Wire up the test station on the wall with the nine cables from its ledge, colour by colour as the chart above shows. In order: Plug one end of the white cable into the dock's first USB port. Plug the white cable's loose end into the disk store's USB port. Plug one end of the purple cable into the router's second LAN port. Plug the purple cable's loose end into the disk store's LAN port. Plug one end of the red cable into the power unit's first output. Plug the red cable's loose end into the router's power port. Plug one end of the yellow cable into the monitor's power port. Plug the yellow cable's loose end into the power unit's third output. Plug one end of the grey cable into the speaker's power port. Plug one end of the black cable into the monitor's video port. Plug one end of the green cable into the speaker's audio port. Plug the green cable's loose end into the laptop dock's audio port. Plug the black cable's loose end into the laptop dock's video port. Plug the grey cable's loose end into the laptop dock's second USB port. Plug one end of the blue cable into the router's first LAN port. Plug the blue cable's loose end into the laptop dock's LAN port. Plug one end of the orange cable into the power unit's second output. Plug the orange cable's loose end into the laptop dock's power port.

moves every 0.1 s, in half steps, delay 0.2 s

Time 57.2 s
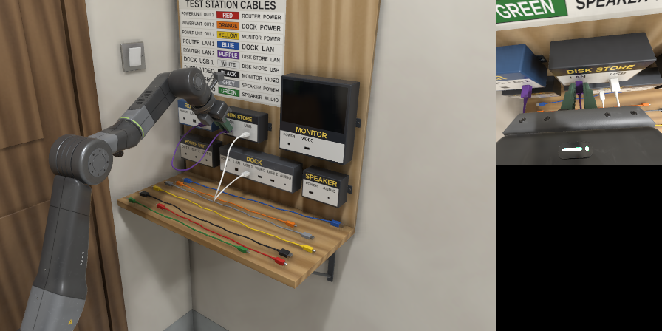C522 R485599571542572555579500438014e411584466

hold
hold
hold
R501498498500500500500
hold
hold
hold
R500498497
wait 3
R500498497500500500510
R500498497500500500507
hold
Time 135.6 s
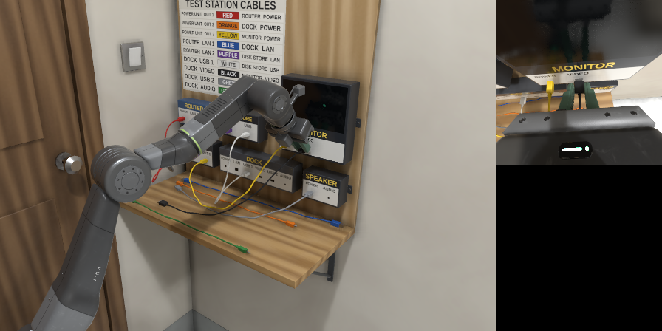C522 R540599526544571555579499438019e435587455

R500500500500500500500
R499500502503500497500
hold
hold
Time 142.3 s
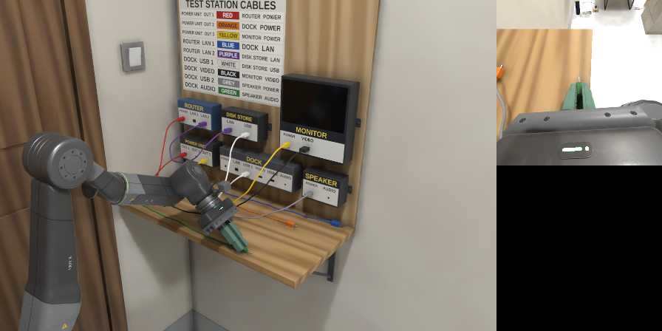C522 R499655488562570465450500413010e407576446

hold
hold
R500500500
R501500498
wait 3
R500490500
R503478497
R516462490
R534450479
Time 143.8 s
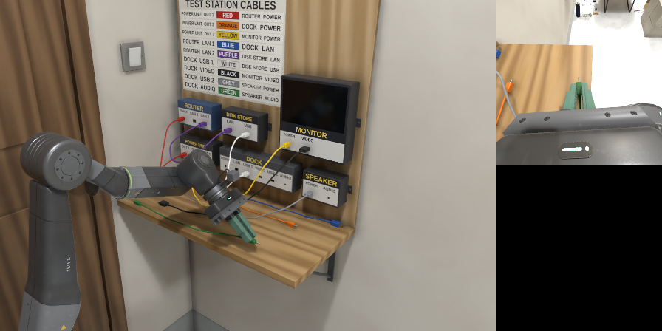C522 R506645484561571465450500413010e408576444

R561468487500484497500
R550480506500476497500
R540488521501468498500
R535494530500464500500
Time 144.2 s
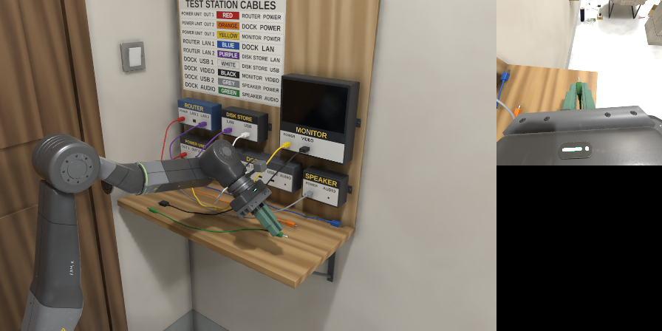C522 R522636478563571469456500410010e413577443

R532492530500462500500
R531494532501462498500
R531494532501464498500
R532496533500464500500
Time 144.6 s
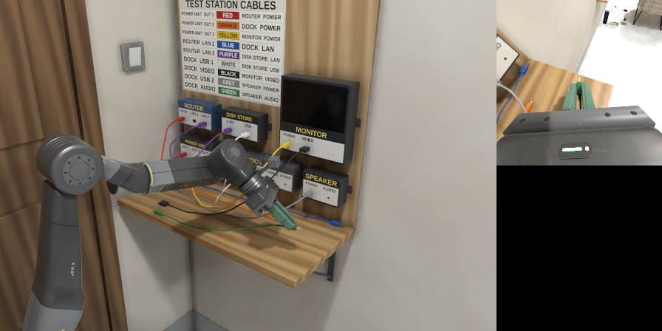C522 R530634484569571486480500402010e414577443

R531496535500462500500
R531496532500462500500
R528494529500464500500
R523494528501464498500
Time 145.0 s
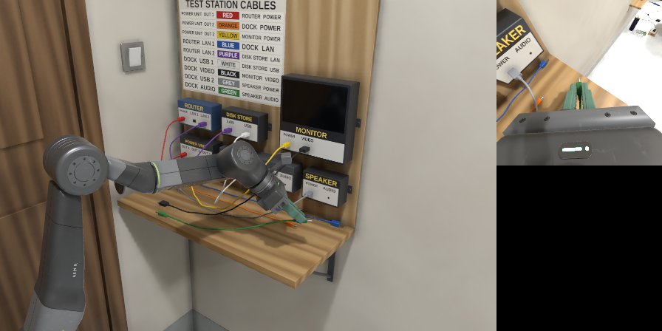C522 R537634491571571505508500400010e417578443

R520494526501464498500
R516494522500462500500
R513496519500462500500
R508494518500464500500
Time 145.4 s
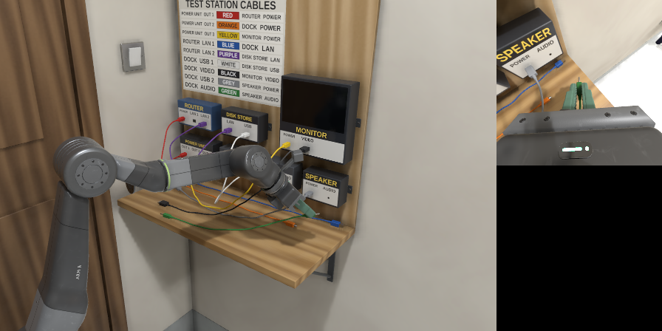C522 R543633497567570524534500406010e422579444

R508496518500464500500
R508496518500462500500
R511494518500464500500
R514494523500466500500
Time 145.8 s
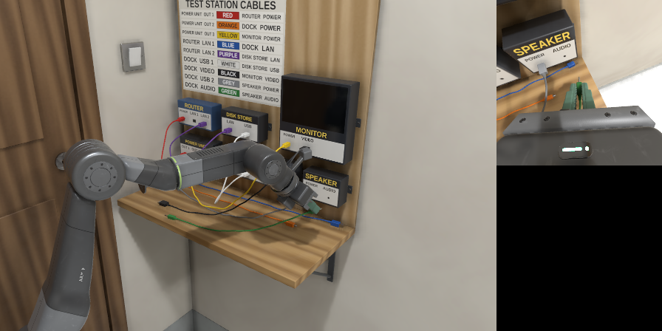C522 R546633501558570542558500419010e426581444

R518494529500474500500
R519496530500484500500
R516496524501492498500
R511498518
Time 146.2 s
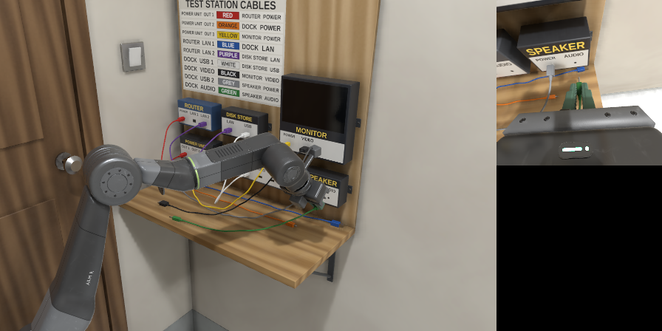C522 R550632507546571554576500435010e434584445

hold
R499498502500500500500
R498496499
hold
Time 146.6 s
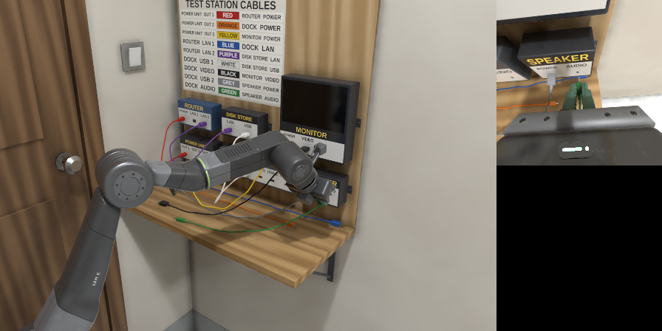C522 R553632511544570556579500438010e438587448

hold
hold
R499496504501500498500
R502496510504500495500
R504496511
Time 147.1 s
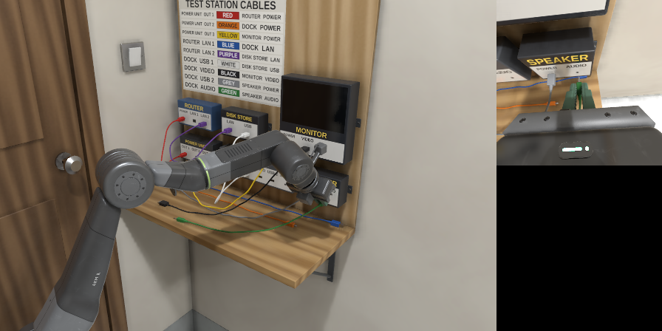C522 R553632511544570556579500438010e438587448

R505496510
R505498510
R503500508
R506498508
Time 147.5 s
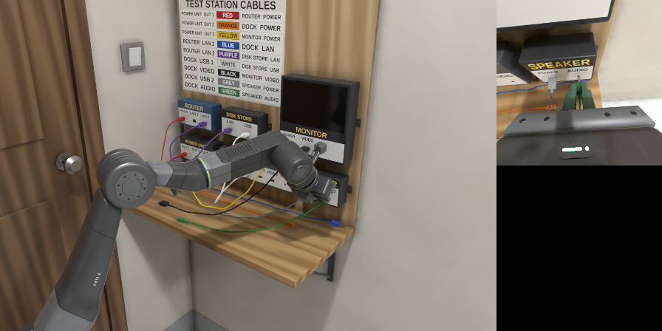C522 R554631513545569557579500438010e440588449

R508498509
R508498512
R506498511
R509498514
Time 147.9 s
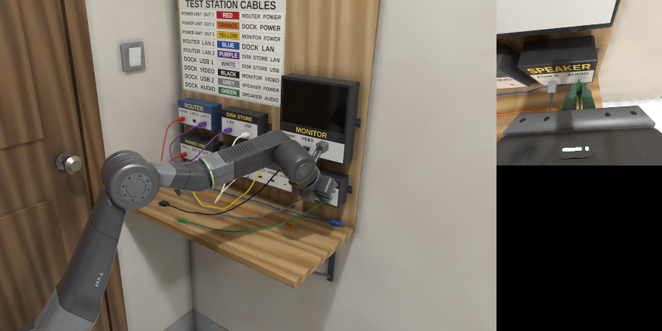C522 R555631514545569557579500438010e441589450

R512498516
R512498516
R500500500500500500500
R500498500503500497500
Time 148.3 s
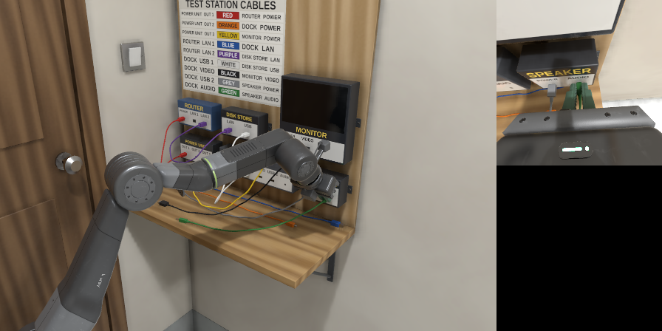C522 R556631516544570556579500438010e443590451

hold
hold
hold
hold
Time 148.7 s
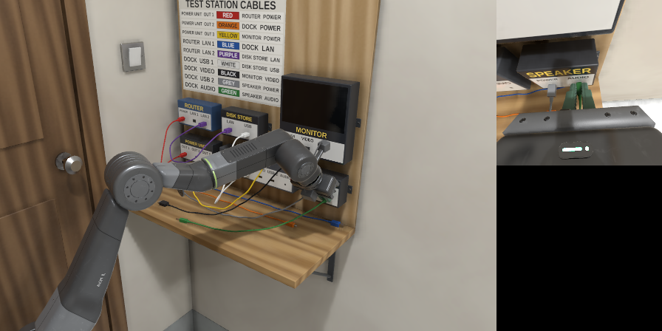C522 R556631516544569557579500439010e442589451

R498498499500500500500
hold
hold
hold
R498498499500500500510
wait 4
R497498500
hold
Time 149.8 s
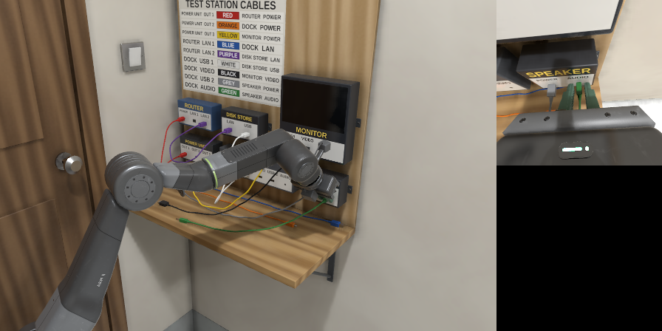C522 R556631515544569557579500439020e442589451

R494492495501502498500
R489484488
R475470473
R461460456
R449452437
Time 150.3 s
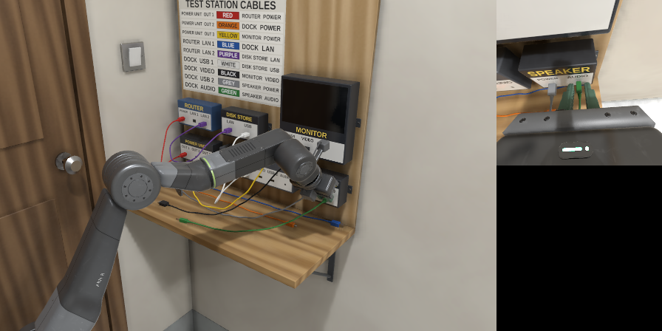C522 R555629514545569557578500438020e439587448

R442454426
R440462426500494500500
R441472428500488500500
R443484432498480499500
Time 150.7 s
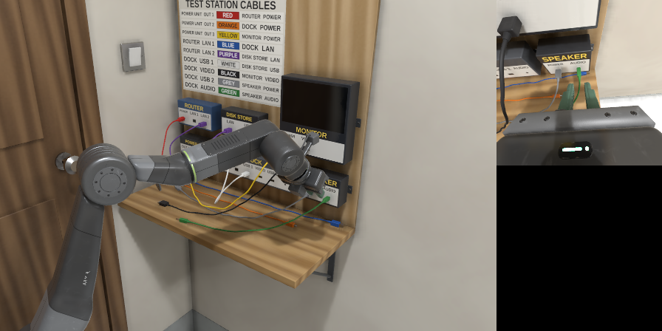C522 R545621502545568557578500438020e429581441

R446494437498470499500
R448500441499464502500
R449504445499464502500
R448508460498462499500
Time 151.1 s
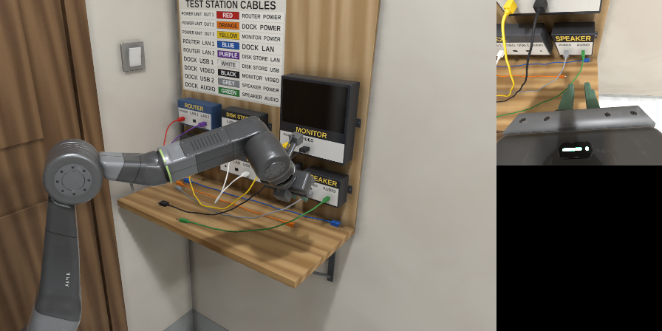C522 R533617487537568563587499450020e419577432

R445512481498462499500
R442518508499462502500
R440522530499462502500
R440524541497462500500
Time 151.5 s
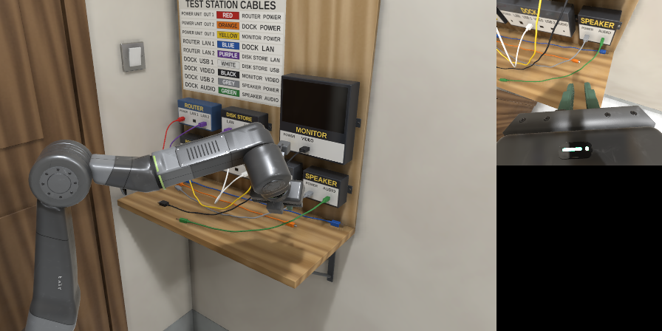C522 R522619479519568570597498475020e417576429

R441522544497462500500
R439524545499462502500
R438524544500464500500
R438522544500464500500
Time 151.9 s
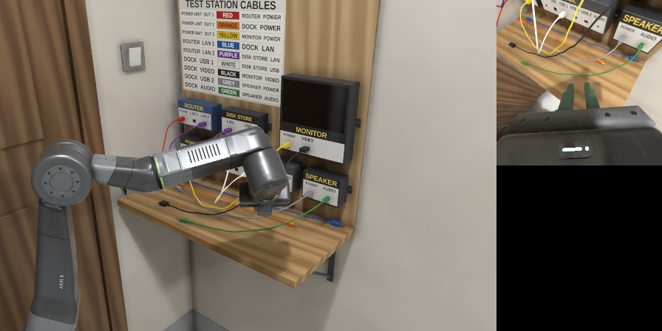C522 R508625488496570572600499507020e418576431

R439522543500462500500
R439524543500462500500
R439524543498464499500
R436524540498464499500
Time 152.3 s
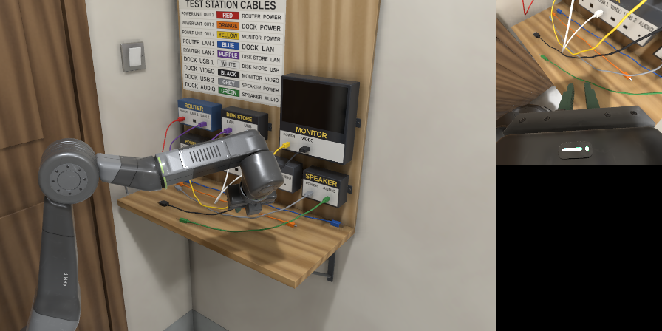C522 R496629497479570569595499531020e418576433

R434524536500462500500
R431522530499462502500
R427522526497464500500
R425524525498464499500
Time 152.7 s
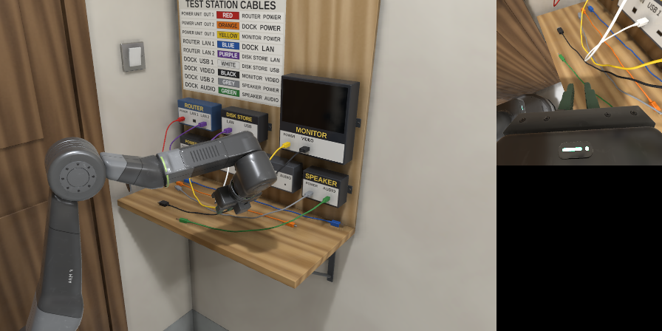C522 R483635505461570560583498556020e419577437

R428524528500464500500
R436528534500468500500
R442532542500474500500
R455532546500484500500
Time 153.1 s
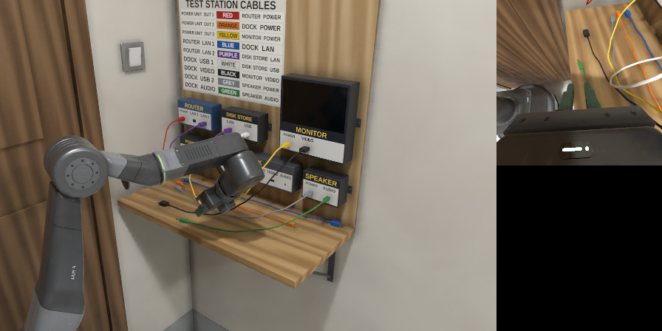C522 R468640512447571546565499576020e418578442

R468530546
R481522537500498500500
R492512525
R498502511
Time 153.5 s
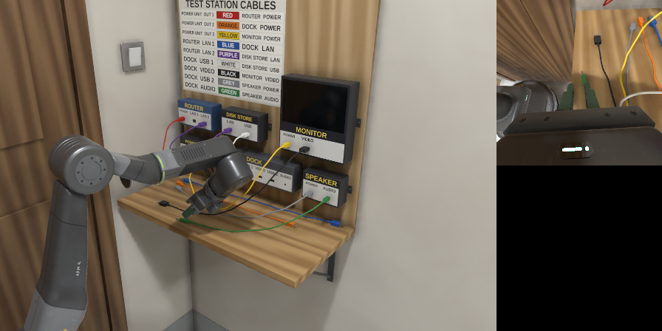C522 R458648522441571539554499584020e418579447

hold
hold
hold
hold
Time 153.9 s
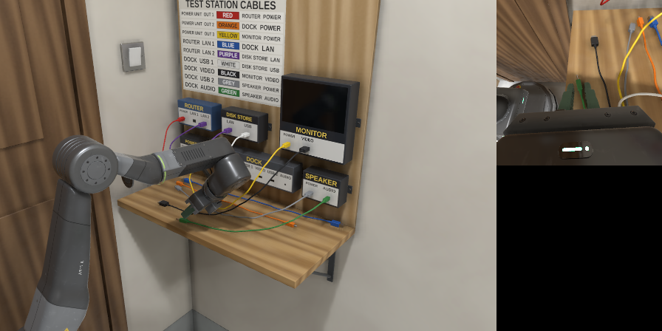C522 R457649525441571538554499584020e419580449

R497504500
R493510502500502500500
R489516504499504502500
R486518504
R488516505
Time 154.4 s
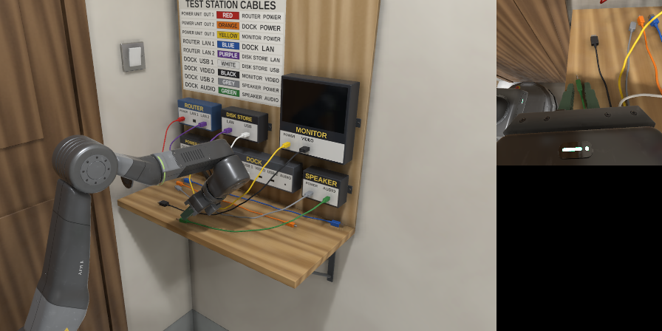C522 R456651526441571539555499584020e419580449

R490514505
R495508503500502500500
R496504502
hold
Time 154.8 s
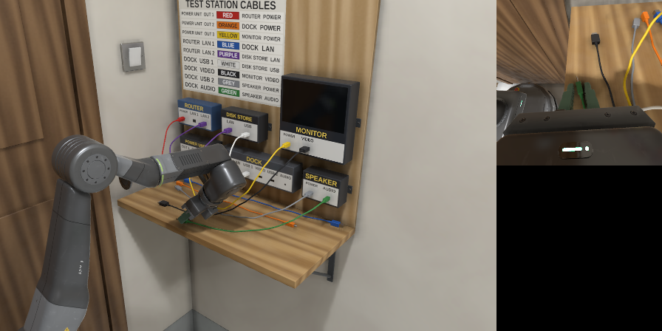C522 R454654527441571539555500583020e419580450

R498500499
R498500499500500500480
hold
hold
